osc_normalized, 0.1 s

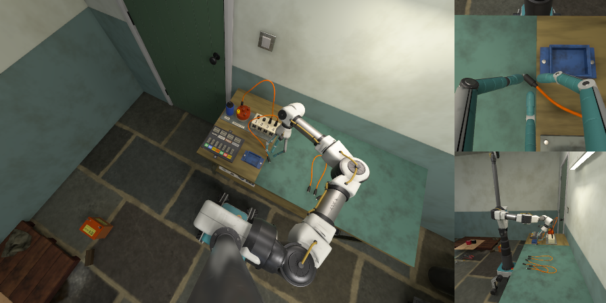R 495 -37 81, -48 -2 -88, 43 87 -25, 26, tips 0 -19 200, 17 10 200, -17 10 200. Base. Camera 44 21 1070, 32 18 -93, 47 -88 0

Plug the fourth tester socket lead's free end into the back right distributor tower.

[0.003, 0.008, -0.021, -0.011, 0.031, 0.014, 0.70, 0.000, 0.000, 0.000, 0.000, 0.000, 0.000, 0.000, 0.000, 0.000, 0.000, 0.000, 0.000]
